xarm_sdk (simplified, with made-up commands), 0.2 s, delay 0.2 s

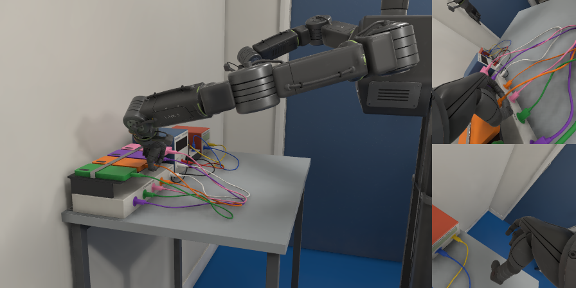R 525 -374 1013, 17 17 -97, -1 -99 -17, 38, tips 13 5 96, 13 74 97, 5 37 63, -8 34 56, -18 33 50. L 636 191 914, 17 -4 -98, 1 100 -4, 0, tips 17 -33 89, 16 -44 91, 6 -38 53, -9 -35 47, -18 -35 43. Base. Camera 178 1184 1255, 27 -93 -24, -96 -28 1
right.set_servo_cartesian([524.5, -374.2, 1013.0, -170.1, -9.8, -2.3])
right.set_gripper_position(403)
right.move_thumb(12.6, 4.7, 95.8)
right.move_index(12.7, 74.2, 97.0)
right.move_middle(5.3, 36.8, 62.7)
right.move_ring(-8.5, 33.8, 55.8)
right.move_little(-17.7, 33.2, 49.8)
left.set_servo_cartesian([635.7, 190.8, 913.6, -177.8, 10.1, 179.6])
left.set_gripper_position(0)
left.move_thumb(17.0, -33.1, 89.1)
left.move_index(16.2, -43.7, 90.6)
left.move_middle(5.7, -37.7, 53.0)
left.move_ring(-8.5, -35.1, 47.1)
left.move_little(-18.3, -35.4, 42.6)
base.move(0.0, 0.0, 0.0)

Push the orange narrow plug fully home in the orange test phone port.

right.set_servo_cartesian([525.8, -374.1, 1012.2, -170.1, -9.7, -2.3])
right.set_gripper_position(399)
right.move_thumb(12.6, 4.7, 95.7)
right.move_index(12.7, 74.4, 97.0)
right.move_middle(5.3, 36.3, 62.4)
right.move_ring(-8.6, 34.0, 55.3)
right.move_little(-17.4, 33.2, 50.0)
left.set_servo_cartesian([639.8, 191.3, 912.9, -177.8, 9.9, 179.8])
left.move_thumb(15.3, -37.7, 86.6)
left.move_index(16.8, -37.7, 87.1)
left.move_middle(5.7, -37.8, 52.9)
left.move_ring(-8.9, -34.5, 47.9)
left.move_little(-18.0, -35.4, 42.4)
base.move(-0.1, 0.0, 0.0)
